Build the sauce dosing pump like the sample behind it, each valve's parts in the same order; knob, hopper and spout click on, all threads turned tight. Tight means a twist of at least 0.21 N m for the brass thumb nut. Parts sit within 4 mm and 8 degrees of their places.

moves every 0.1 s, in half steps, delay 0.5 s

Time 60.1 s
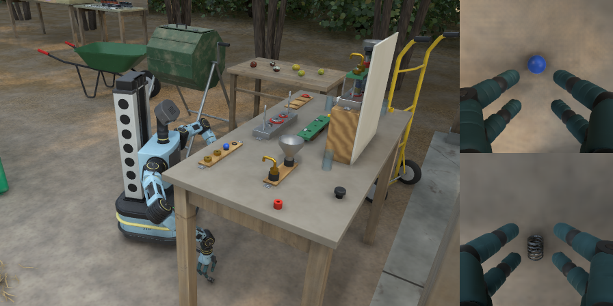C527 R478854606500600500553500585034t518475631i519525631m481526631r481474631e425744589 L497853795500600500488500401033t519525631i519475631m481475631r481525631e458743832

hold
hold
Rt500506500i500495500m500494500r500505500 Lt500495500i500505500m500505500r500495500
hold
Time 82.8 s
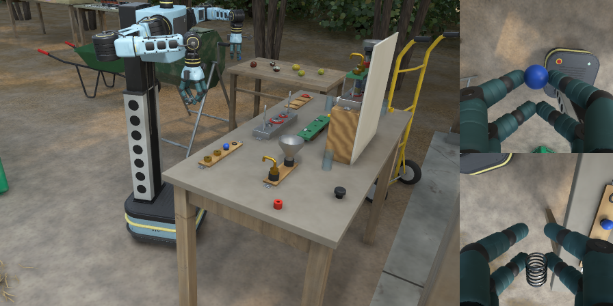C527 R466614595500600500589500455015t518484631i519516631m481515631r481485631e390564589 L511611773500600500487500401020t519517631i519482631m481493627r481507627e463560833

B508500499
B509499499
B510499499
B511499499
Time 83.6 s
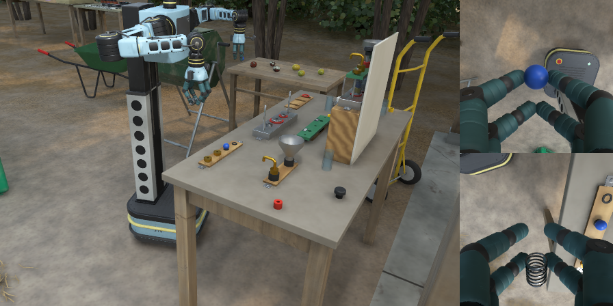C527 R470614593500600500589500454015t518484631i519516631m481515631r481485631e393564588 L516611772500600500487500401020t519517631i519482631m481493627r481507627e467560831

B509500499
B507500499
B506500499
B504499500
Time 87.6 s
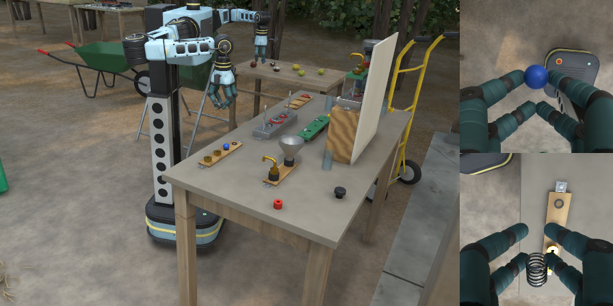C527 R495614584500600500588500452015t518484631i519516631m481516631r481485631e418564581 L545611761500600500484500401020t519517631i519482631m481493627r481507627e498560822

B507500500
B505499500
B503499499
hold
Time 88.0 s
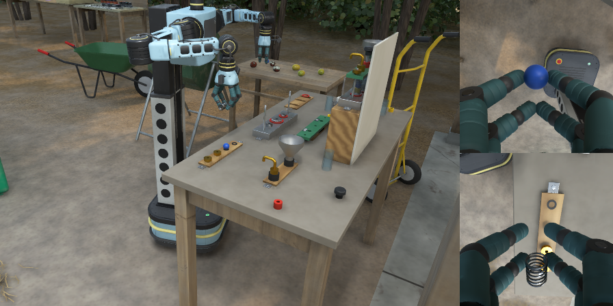C527 R499614582500600500587500452015t518484631i519516631m481515631r481485631e422564579 L550611759500600500484500401020t519517631i519482631m481493627r481507627e503560820

hold
B502500500
B503500500
B505500500
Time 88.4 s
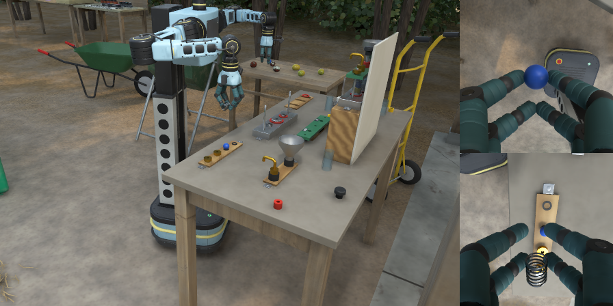C527 R501614582500600500587500451015t518484631i519516631m481515631r481485631e425564579 L552611758500600500484500401020t519517631i519482631m481493627r481507627e506560819

B506500499
Rm500471484 B508500499
B508500499
B509499499
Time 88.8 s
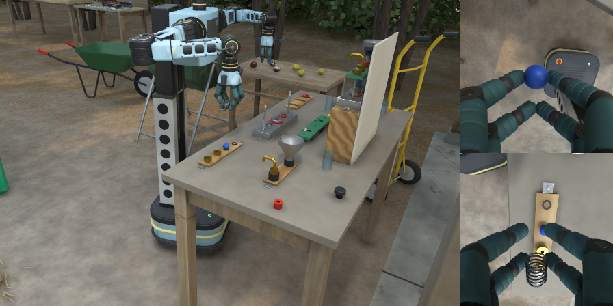C527 R501613581501600500587499451015t518484631i519516631m481515631r481485631e425564578 L552611758500600500483500401020t519517631i519482631m481493627r481507627e507560819

B510499499
B511499499
B511500498
B510500498
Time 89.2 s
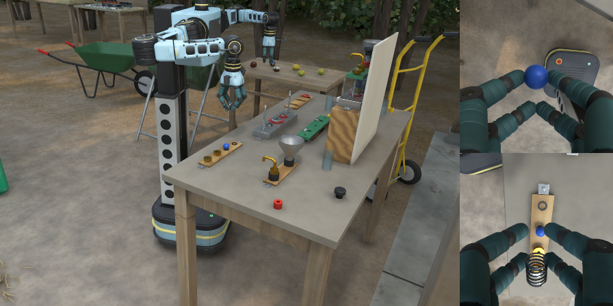C527 R504614581500600500587500451015t518484631i519516631m481515631r481485631e427564578 L555611757500600500483500401020t519517631i519482631m481493627r481507627e509560818

B510500499
B509499499
B508499499
B507499499
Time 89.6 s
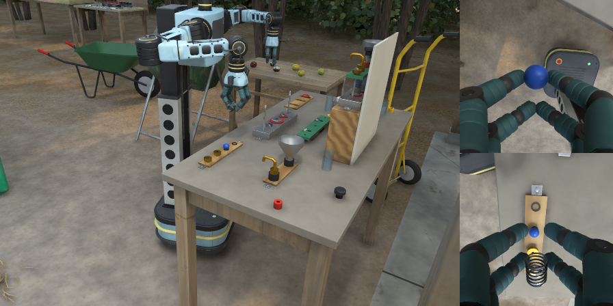C527 R508614579500600500587500451015t518484631i519516631m481515631r481485631e431564577 L560611755500600500483500401020t519517631i519482631m481493627r481507627e514560817

B506500499
B504500499
Rr500528486 B503500500
hold
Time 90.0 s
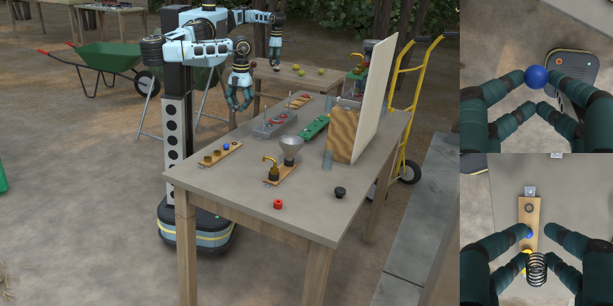C527 R511614578500600500587500450015t518484631i519516631m481515631r481485631e434564576 L564611754500600500482500402020t519517631i519482631m481493627r481507627e518560816

hold
B502500500
B504500499
B506500499
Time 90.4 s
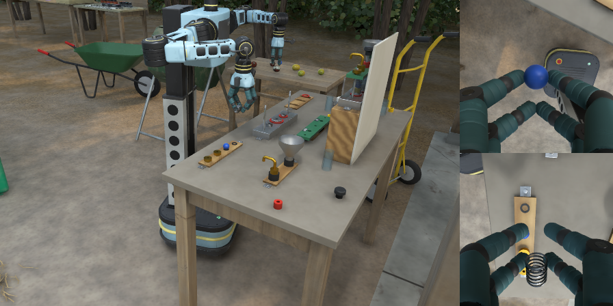C527 R513614577500600500587500450015t518484631i519516631m481515631r481485631e436564575 L566611753500600500482500402020t519517631i519482631m481493627r481507627e521560815

B507499499
B508499499
B509499499
Rm500471485 B510500499
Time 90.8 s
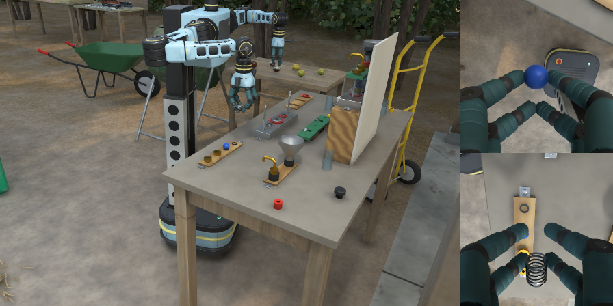C527 R513613577501600500587499450015t518484631i519516631m481515631r481484631e437564575 L566611753500600500482500402020t519517631i519482631m481493627r481507627e521560814

B510500499
B510500498
B510499498
B510499499
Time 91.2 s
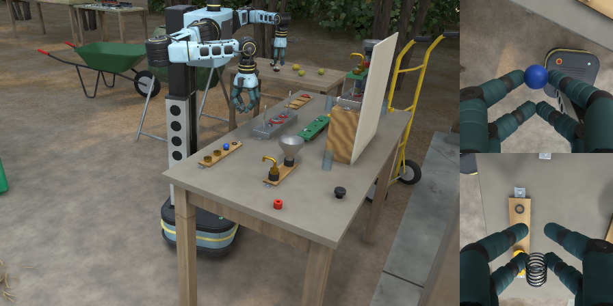C527 R516614576500600500587500450015t518484631i519516631m481515631r481484631e439564574 L570611751500600500482500402020t519517631i519482631m481493627r481507627e524560813

B510499499
B509500499
B508500499
B506500499
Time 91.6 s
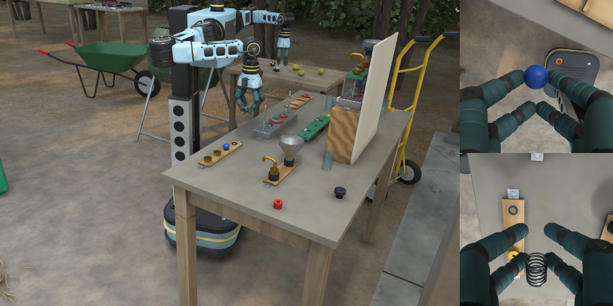C527 R520614574500600500586500450015t518484631i519516631m481515631r481484631e443564573 L574611750500600500481500402020t519517631i519482631m481493627r481507627e529560812

Rm500472485 B505499499
hold
hold
B501500500
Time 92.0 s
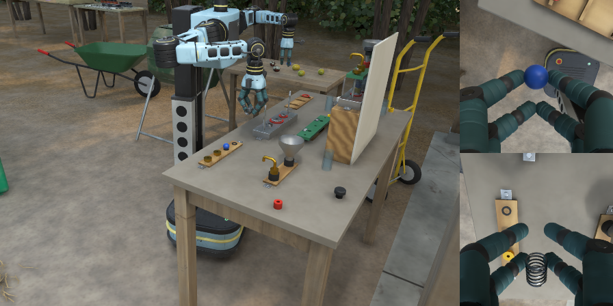C527 R523614573500600500586500449015t518484631i519516631m481515631r481484631e446564571 L578611748500600500481500402020t519517631i519482631m481493627r481507627e533560810

B503500500
B506500500
B508500499
B509500499
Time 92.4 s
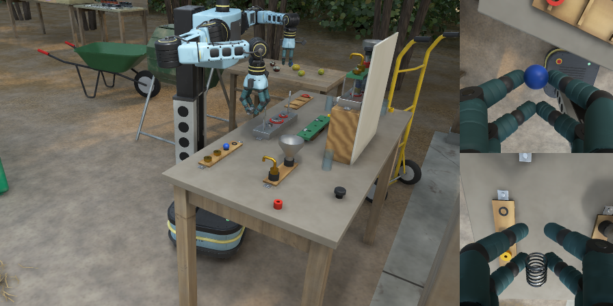C527 R525614572500600500586500449015t518484631i519516631m481515631r481484631e448564571 L580611747500600500481500402020t519517631i519482631m481493627r481507627e535560809

B509499499
B509499499
B509499499
B507500499
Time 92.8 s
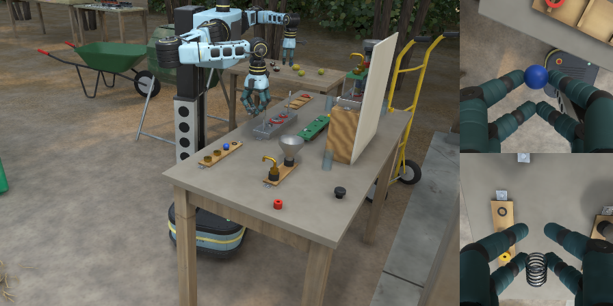C527 R526613572501600500586499449015t518484631i519516631m481515631r481484631e449564570 L581611747500600500481500402020t519517631i519482631m481493627r481507627e537560809

B505500499
hold
hold
R496498501
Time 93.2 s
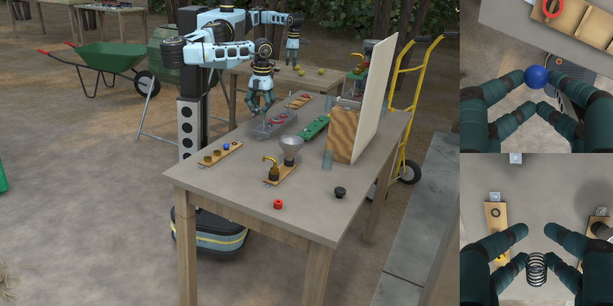C527 R529614570500600500586500449015t518484631i519516631m481515631r481484631e452564569 L585611745500600500481500402020t519517631i519482631m481493627r481507627e541560808

hold
hold
hold
hold
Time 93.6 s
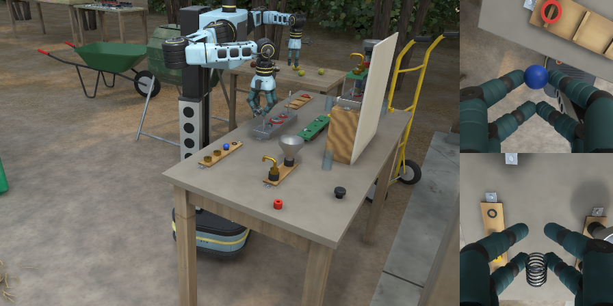C527 R531614569500600500586500449015t518484631i519516631m481515631r481484631e454564569 L587611744500600500480500402020t519517631i519482631m481493627r481507627e543560807

hold
hold
Re498506500
Re504522501
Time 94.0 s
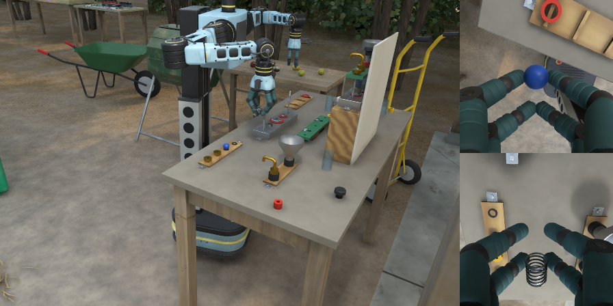C527 R531614569500600500586500449015t518484631i519516631m481515631r481484631e454564569 L587611744500600500480500402020t519517631i519482631m481493627r481507627e543560807

Re502530502
Re507540503
Re507540503
R500502502m500472486e509538502
R509516504e512520498
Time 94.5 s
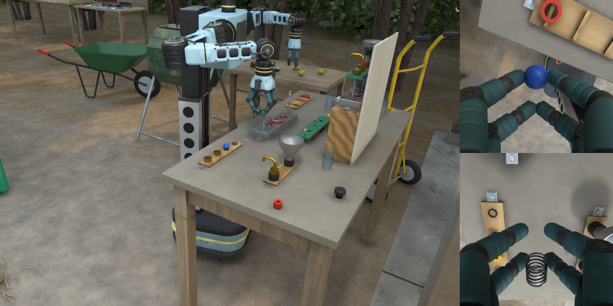C527 R531614569501600500586500449015t518484631i519516631m481515631r481484631e454564569 L587611744500600500480500402020t519517631i519482631m481493627r481507627e543560807

R518528507e519502492
R526540509e522490487
R527542511500502500500
R522536510
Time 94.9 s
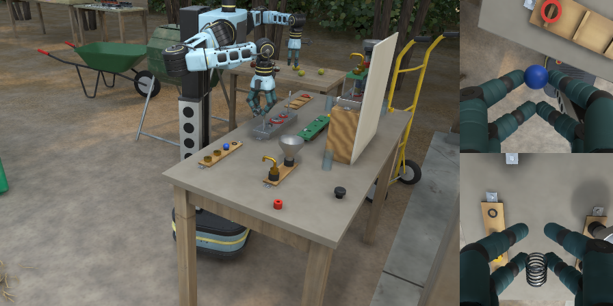C527 R531614569501600500586500449015t518484631i519516631m481515631r481484631e455571569 L587611744500600500480500402020t519517631i519482631m481493627r481507627e543560807

R516526507
R509516504
R505510503502500498500
R502504502509500494500
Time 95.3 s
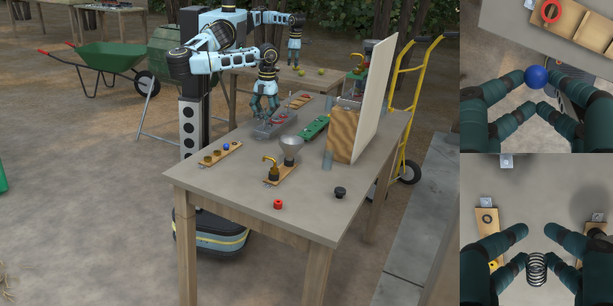C527 R534619570500600500586500449015t518484631i519516631m481515631r481484631e458572568 L587611744500600500480500402020t519517631i519482631m481493627r481507627e543560807

R500502500516500489500
R498500498523500485500
R495502497529500482500
R495504497533500481500
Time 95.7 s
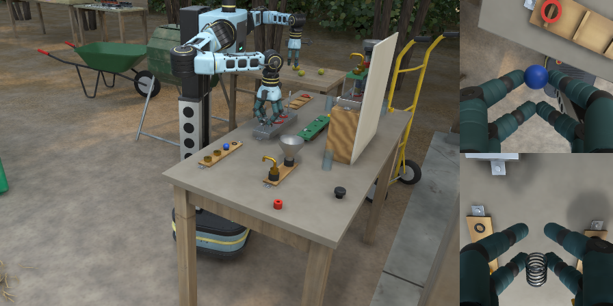C527 R537624572500600500585500448015t518484631i519516631m481515631r481484631e461570566 L587611744500600500480500402020t519517631i519482631m481493627r481507627e543560807

R495506497536500478500e470534525
R495508497538500476500
R495510497540500475500
R496512499542500475500
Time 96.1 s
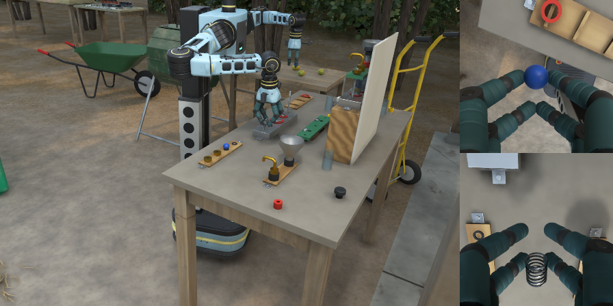C527 R538624572506599510585500448015t518484631i519516631m481515631r481484631e458572567 L587611744500600500480500402020t519517631i519482631m481493627r481507627e543560807

R496514499543500473500m500473486e488530519
R497516496543500473500e493534518
R497518496543500473500
R497518496543500473500
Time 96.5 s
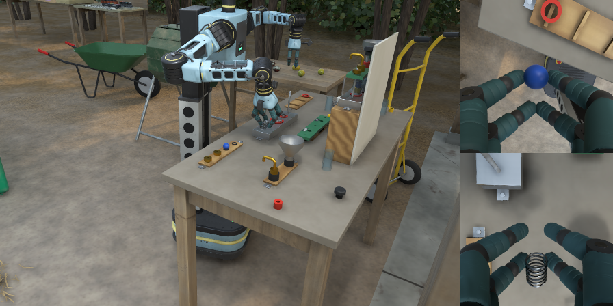C527 R538625571519593532585500448015t518484631i519516631m481515631r481484631e453577572 L587611744500600500480500402020t519517631i519482631m481493627r481507627e543560807

R496520499543500473500
R496522499543500473500e518536507
R495520495539502473500e524558518
R493520495534502477500e551628561
